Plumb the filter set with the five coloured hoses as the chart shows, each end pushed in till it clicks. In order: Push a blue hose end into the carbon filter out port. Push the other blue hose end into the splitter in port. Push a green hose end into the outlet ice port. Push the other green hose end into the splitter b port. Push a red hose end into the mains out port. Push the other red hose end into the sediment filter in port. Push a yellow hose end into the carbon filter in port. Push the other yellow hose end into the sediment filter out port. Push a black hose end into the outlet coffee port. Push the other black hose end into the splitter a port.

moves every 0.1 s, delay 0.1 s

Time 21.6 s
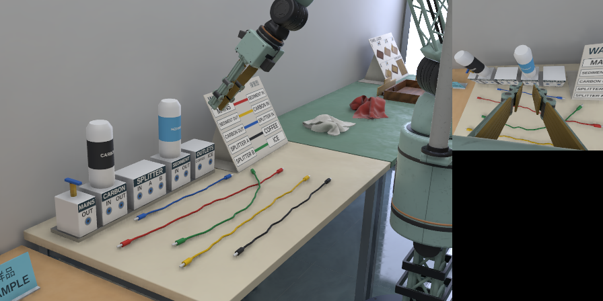C518 R496608695442581511553528580029e605439695

hold
hold
hold
hold
hold
R497504498501497500500
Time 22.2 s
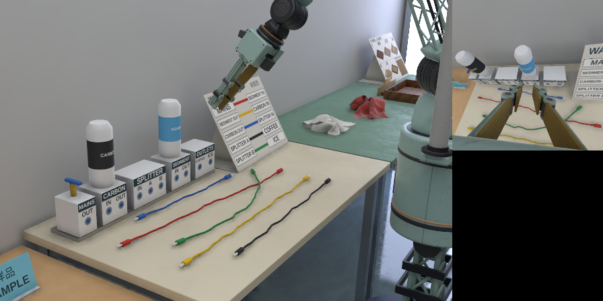C518 R496608695442581510553529580029e606439696

R493509495502494501500
R489514492502492501500
R487516489502489502500
R485517487502487502500
R482520484503486503500
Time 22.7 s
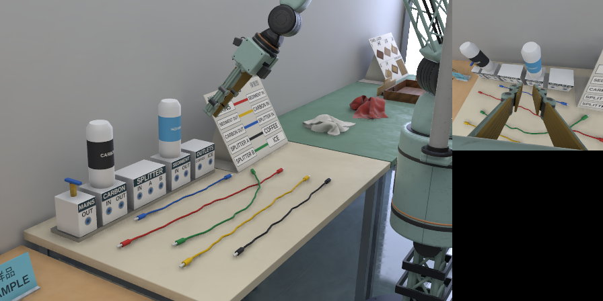C518 R491614691440580504541526588029e599442695

R478522482503484503500
R475525479502482503500
R473527479502481503500
R473527478502481503500
R473527479502480503500
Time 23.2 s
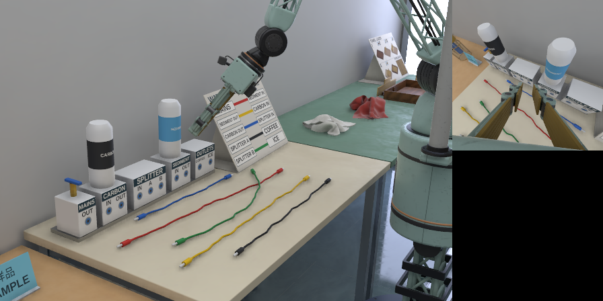C518 R478627681437577491511521597029e581452695

R473527479501480503500
R473528479501480503500
R472528479501480503500
R472527480500480503500
R472527480500480503500
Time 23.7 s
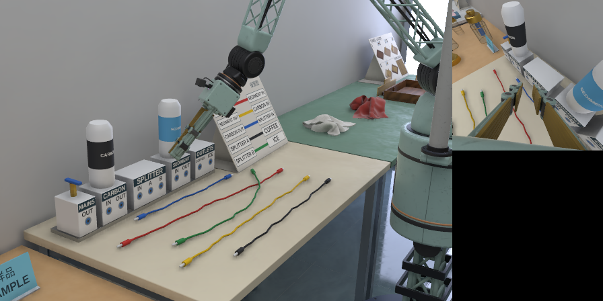C518 R462643668442576470472516595029e558471697

R473527480500480503500
R476526483500481502500
R479525486499483501500
R484520489499487501500
R488516492499491502500
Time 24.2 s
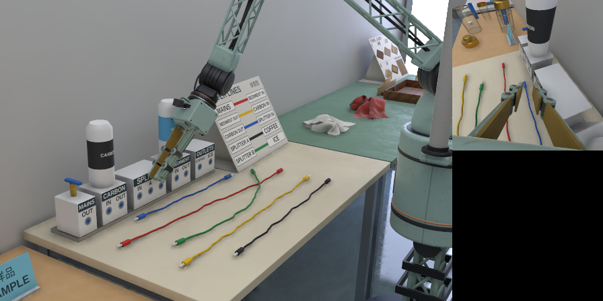C518 R450657660453576454444514581029e543488700

R493508496499494502500
R496504499
hold
R499500499
hold
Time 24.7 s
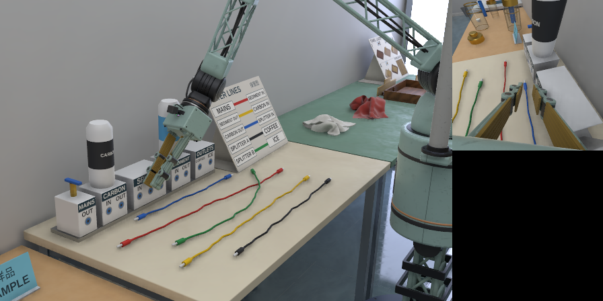C518 R448659658454575451439514578029e540491701

R500500500
R500500500
R498503497500499501500
R496507493500497503500
R493515487500496505500
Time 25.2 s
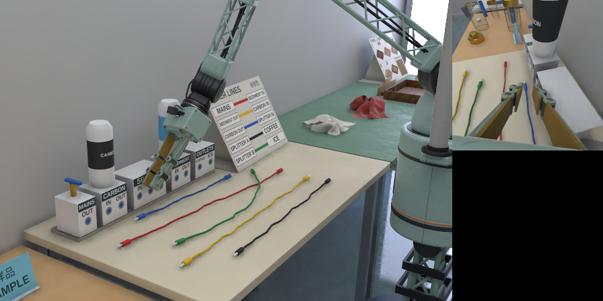C518 R448660657454574451438513578029e540492701

R491522483500494506500
R491527484500495506500
R493526489500497505500
R497521494500498503500
R499517498
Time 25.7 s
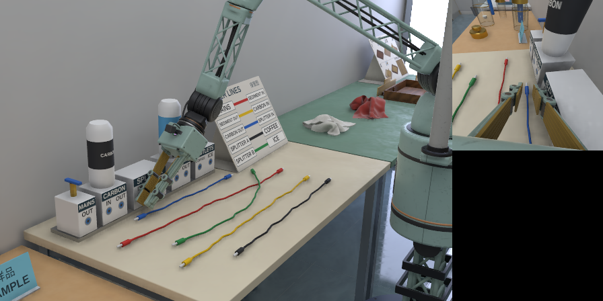C518 R444672650452570447431507572029e532504698

R499510500
R500505500
hold
hold
hold
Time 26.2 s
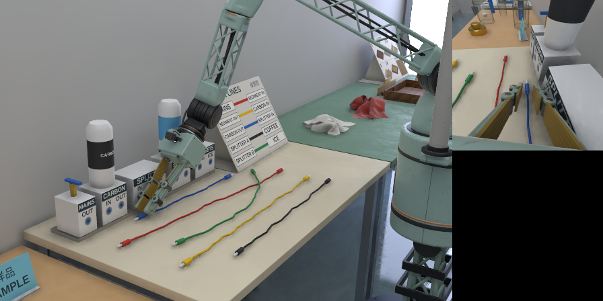C518 R444676650452570447431507572029e530508697

R500500500500500500470
hold
hold
hold
hold
hold
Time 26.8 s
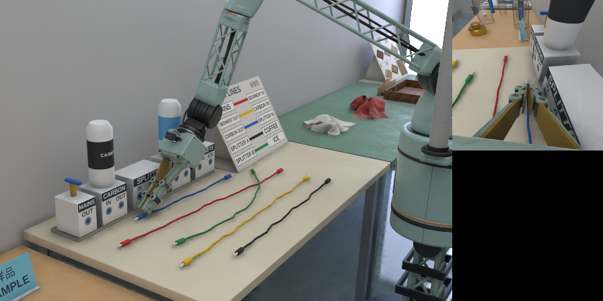C518 R444676650452570447431507572000e530508697

hold
hold
R500500500500500500529
hold
hold
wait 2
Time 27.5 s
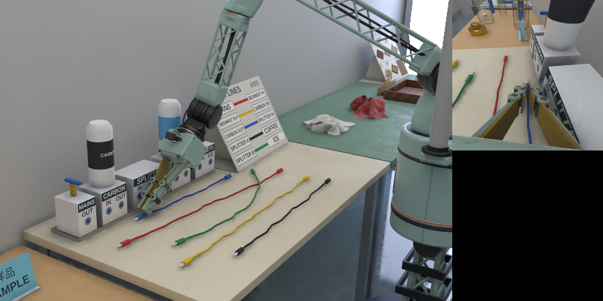C518 R444676650452570447431507572022e530508697

hold
R500499500
R500496501
R501492501
R503487502
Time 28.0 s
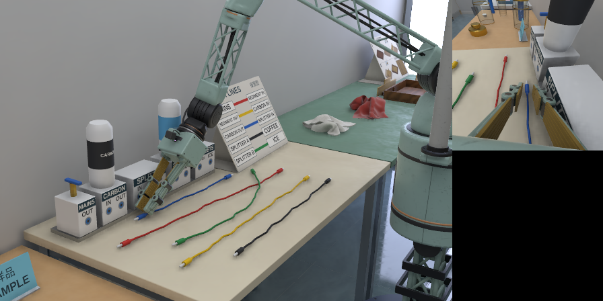C518 R444675650452570447431507572029e530508698

R504483503
R504481504
R503482503
R502487502
R501491501
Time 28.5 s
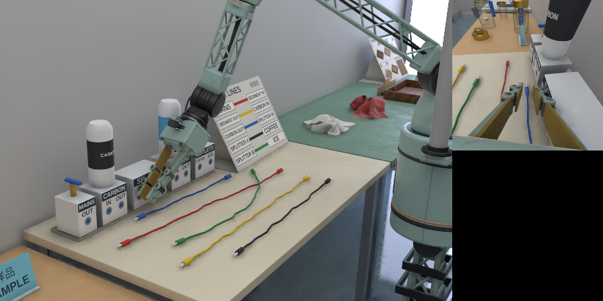C518 R446666652452570447431507572029e535499699

R501495501
R501498500
R500499500
hold
R500500500
hold
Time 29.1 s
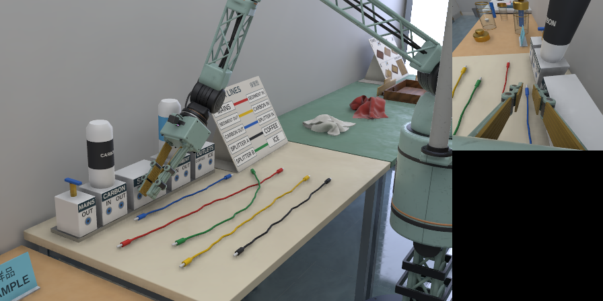C518 R446664652452570447431507572029e536498699

R500502499
R499506498500500501500
R497513497500501502500
R496522495500501503500
R495525494500501504500
R496523495
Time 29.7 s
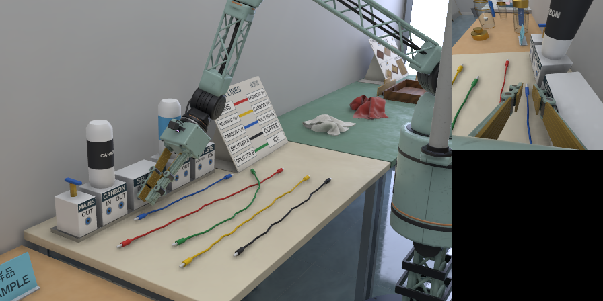C518 R445669651450569447431506572029e533502698

R498516497500501502500
R499509499
hold
R500501500
R500500500
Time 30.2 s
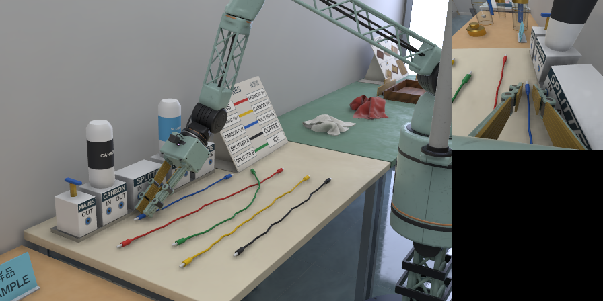C518 R444677649448567448432504573029e529510696

hold
R500499500500500500471
R500500500
hold
hold
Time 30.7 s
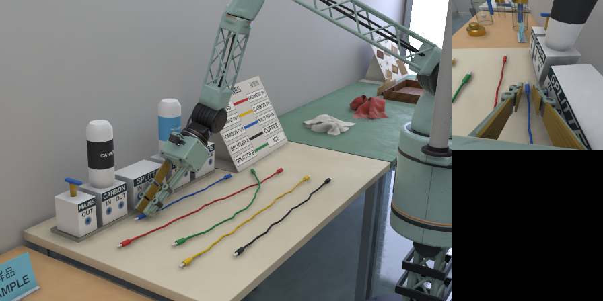C518 R444677649448567448432504573023e529510696

hold
hold
hold
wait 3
R500500500500500500520
hold
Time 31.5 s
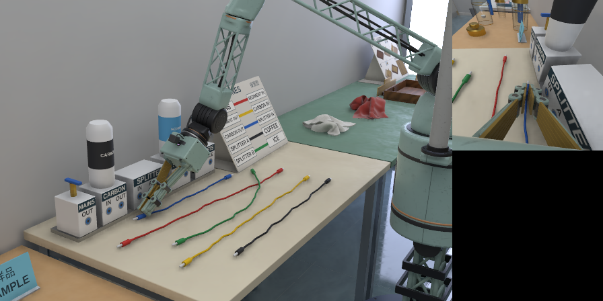C518 R444677649448567448432504573005e529510696

hold
hold
hold
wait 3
R499502498499499503500
R498503497499498506500
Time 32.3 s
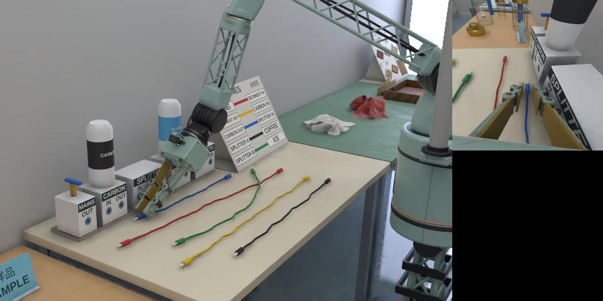C518 R444677649447567447431503573026e529510696

R498504498499498506500
hold
R500501500499499502500
hold
hold
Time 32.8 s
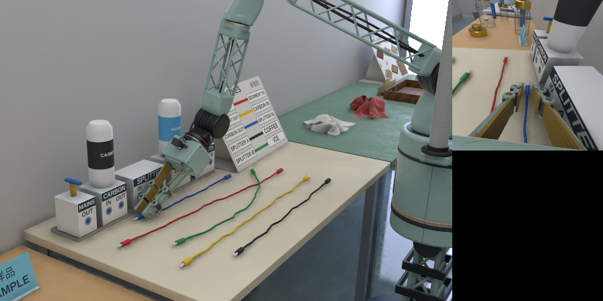C518 R443678648444562445429499571026e527513697

R500500500500500500474
hold
hold
hold
hold
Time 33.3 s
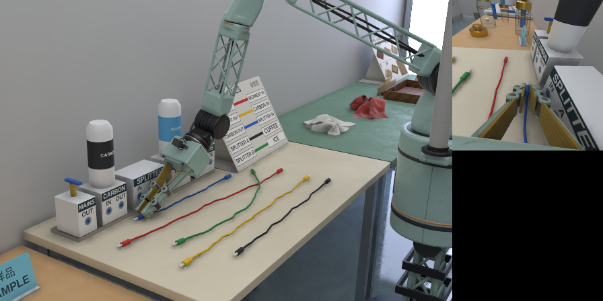C518 R443678648444562445429499571012e527513697

hold
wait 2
R500494500500501500500
R500487499500502500500
R501479498500506499500
R501475496500511499500
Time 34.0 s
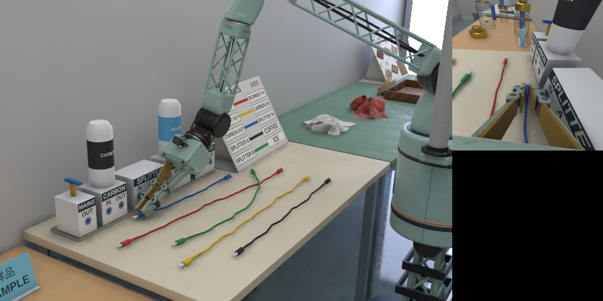C518 R443675648443562446431500572012e529509695

R501471493501515500500
R501472491501518500500
R501477490501519500500
R501484490502520500500
R501493490502520500500
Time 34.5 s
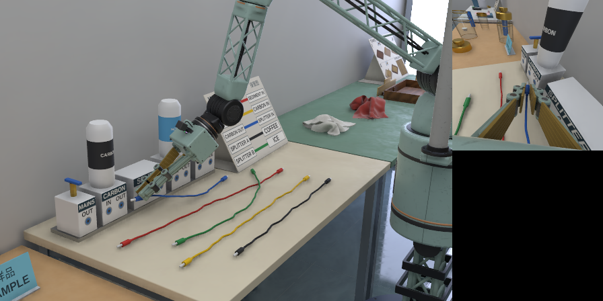C518 R444662645432562461451501587012e538497684

R501498490502520500500
R501500490502520500500
R502500490502520500500
R502501490502521500500
R502502490502521500500
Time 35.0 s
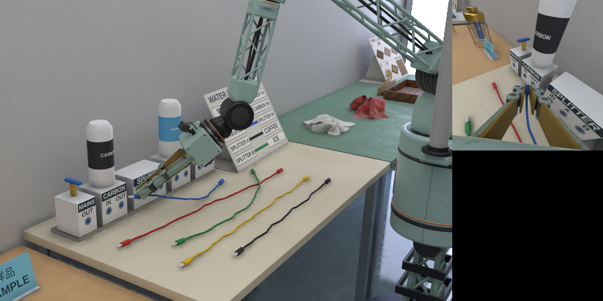C518 R444659640424563485482501598012e545494664

R502501490502521500500
R501500490502520500500
R500501490501520500500
R499503491501520500500
R496508493501520500500
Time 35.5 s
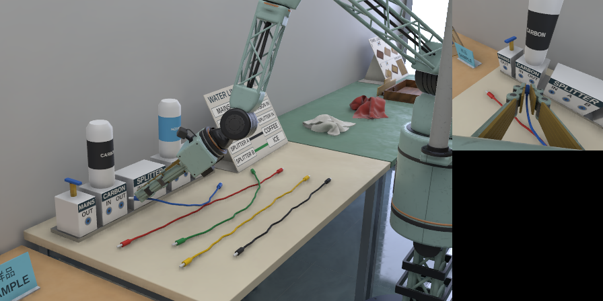C518 R444660634425564515521501598012e551499642

R492512495501519500500
R489514498501517500500
R489513500501515500500
R490511501501512501500
R492508502500508501500
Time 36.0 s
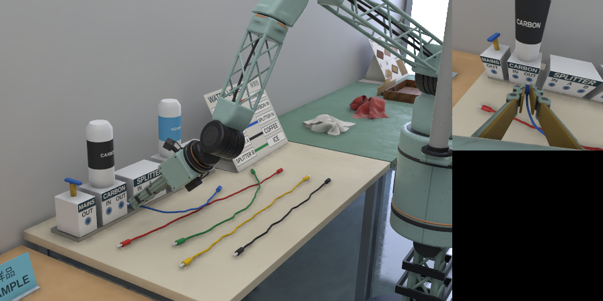C518 R439666633434564539550499586012e548512632

R496504501500504501500
R498502500
R499501499500501500500
hold
R500500500500500500500
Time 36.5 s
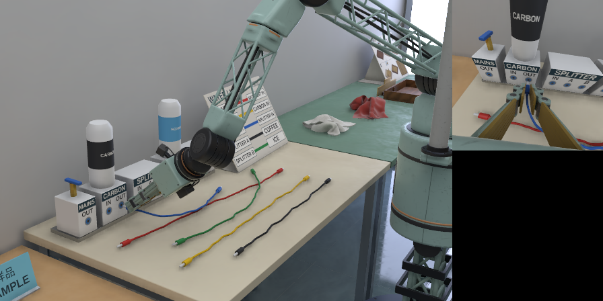C518 R438668634436564543555500583012e547515631

hold
hold
hold
hold
hold
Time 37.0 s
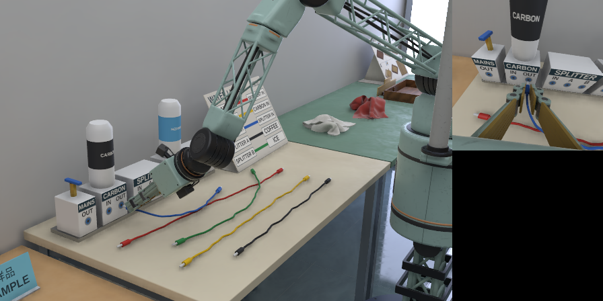C518 R438668634436564543555500583012e547515631

hold
R499499501500501500500
R497499503500502501500
R496500504501502502500
R496501504
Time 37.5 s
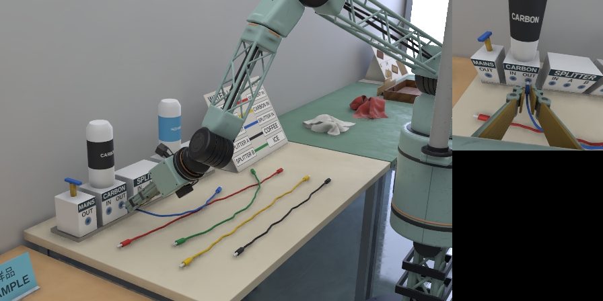C518 R437667634436563544557500582012e546516631

R496500503
R495500503
R495500503
R494500504
R493500504
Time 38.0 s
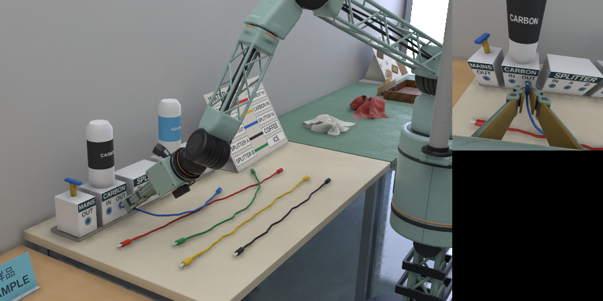C518 R435667636436563545557500582012e546516631

R493500505
R493500505
R492500506
R491500506
R490500507
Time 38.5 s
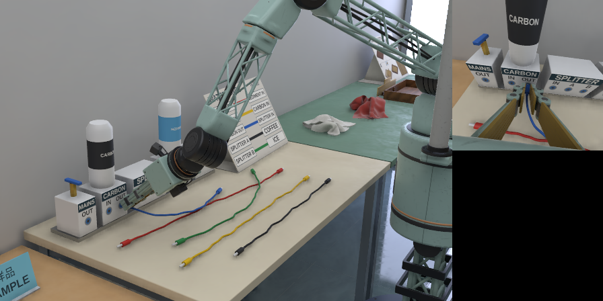C518 R433667637437563544557500582012e545516633

hold
R495500504
R496500503
R498500502
R499500501
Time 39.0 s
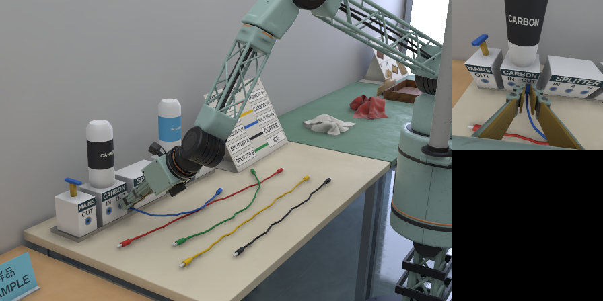C518 R433668637436563544557500582012e544517633

R501500500
R502500500
hold
hold
hold
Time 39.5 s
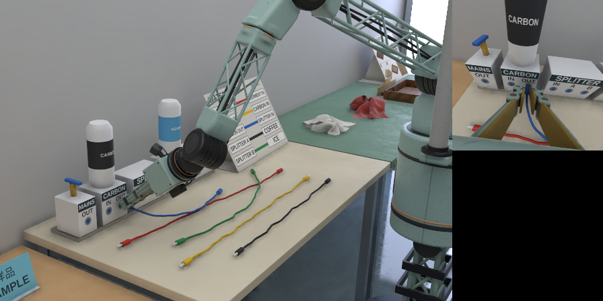C518 R433668637435562544557501582012e544517632

hold
hold
hold
hold
hold
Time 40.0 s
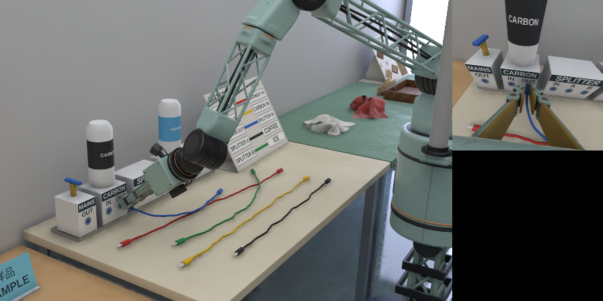C518 R433668637435562544557500582012e545517632

hold
hold
R501499500500500499516
R500499501
hold
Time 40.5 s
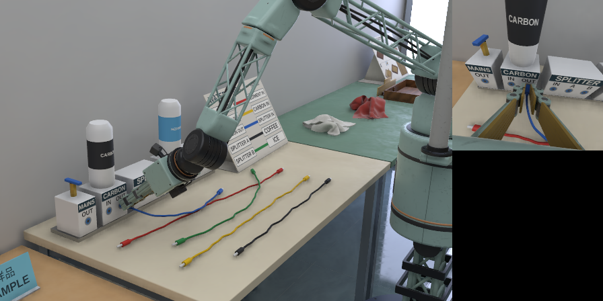C518 R433668637436562544557500582015e545517633

hold
R504495497500501500500
R509489494500502500500
R517483493500505500500
R523480496500509500500
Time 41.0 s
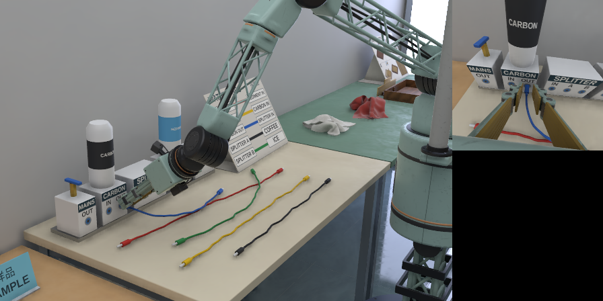C518 R435664636436562545558500581028e547513631

R528481503500513500500
R530486511500517499500
R529494521501519499500
R529498527501520499500
R529501529501520499500
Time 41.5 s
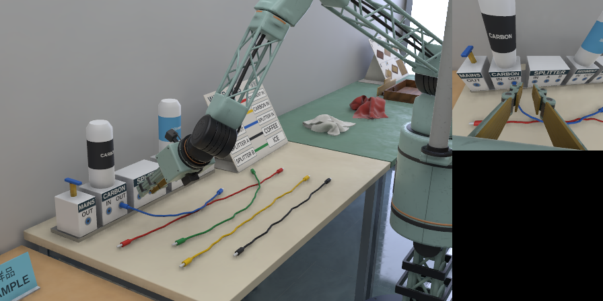C518 R450657641450563559577501564028e552509629

R528500529501520498500
R528500530501520498500
R527500530500520499500
R527500530500520499500
R528500529501520498500
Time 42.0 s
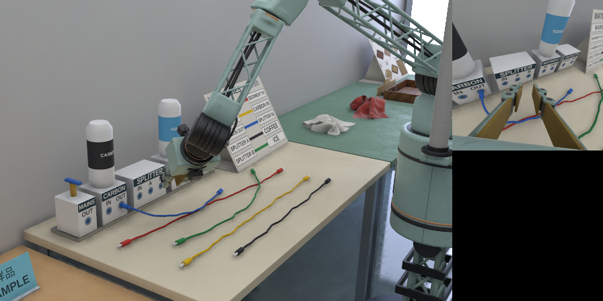C518 R465657657472564572594502535028e549509633

R528501529501520498500
R528501530501520499500
R528501530500520499500
R527503530500520499500
R526508529500520499500
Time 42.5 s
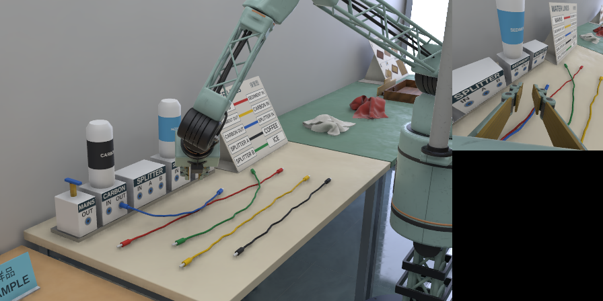C518 R480658672498564576600501502028e545509641

R526513528501520498500
R523515525501518498500
R519515522500516499500
R515512516500513499500
R511508511500509499500
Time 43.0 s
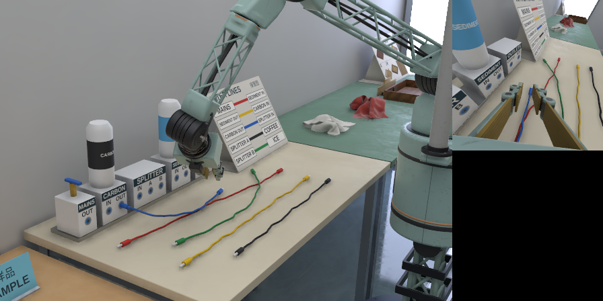C518 R491663684520564574597501474028e538514649

R506505506500505499500
R503502503500503500500
hold
hold
hold
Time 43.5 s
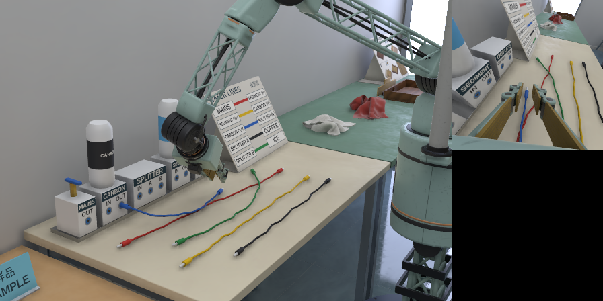C518 R494666687527564572594500465028e536516652

R500505502
R501511503
R502519505
R502523505
R501521505
